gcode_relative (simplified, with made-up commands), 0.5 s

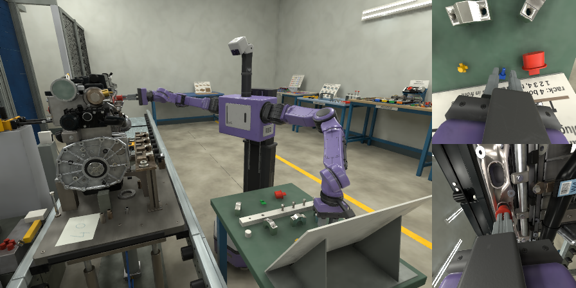R 628 -416 457, 91 -42 0, 0 0 -100, 3. L 428 671 42, -1 0 -100, -68 73 0, 24. Base. Camera 1169 886 587, -66 -69 -30, -72 70 -2

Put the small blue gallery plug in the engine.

T1 G91 G1 X8.6 Y-3.4 Z0.2 A0.0 B0.0 C0.0 S0.0
T2 G91 G1 X0.5 Y-0.1 Z-15.8 A0.0 B0.2 C0.3 S24.1
